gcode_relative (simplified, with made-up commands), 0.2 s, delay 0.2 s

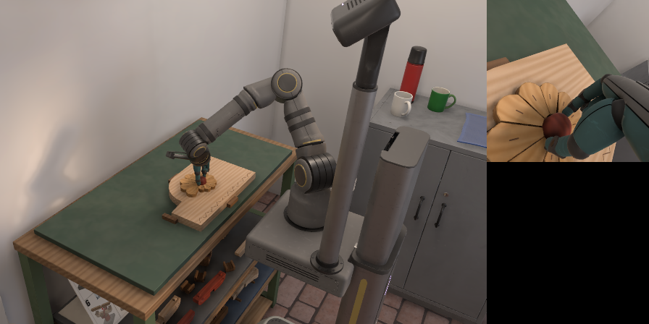R 422 38 69, 1 1 -100, 18 -98 -1, 20, tips 12 17 105, 12 61 106, 6 38 54. Base. Camera -276 1124 948, 38 -76 -53, -87 -49 7

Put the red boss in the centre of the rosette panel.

G91 G1 X-8.5 Y-0.4 Z20.5 A0.0 B0.0 C0.0 S31.1
M100 (thumb) 0.9 1.9 0.0
M100 (middle) 0.0 -0.4 3.3
